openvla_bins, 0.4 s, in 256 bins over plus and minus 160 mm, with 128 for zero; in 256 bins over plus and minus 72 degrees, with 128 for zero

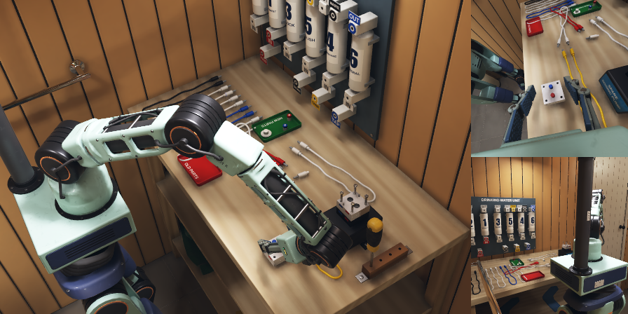R 105 195 1355, -28 8 96, 87 -40 29, 72. Base. Camera 2037, -9 -71 -70

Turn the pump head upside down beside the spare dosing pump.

131 154 154 128 127 127 134 128 128 128
